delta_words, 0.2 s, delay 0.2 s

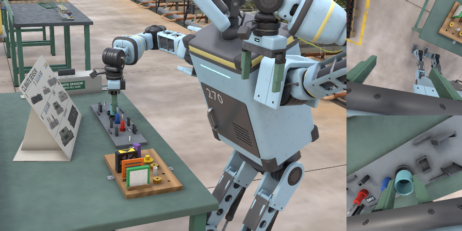R -216 686 1836, 1 100 0, -11 0 99, 35. L 234 351 1165, 0 100 0, -51 0 86, 110. Base. Camera 754, 1 36 93, 100 -4 0

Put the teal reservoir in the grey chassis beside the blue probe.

R down 3 near 1 tipaway 0 close 3 L right 0 B500500500
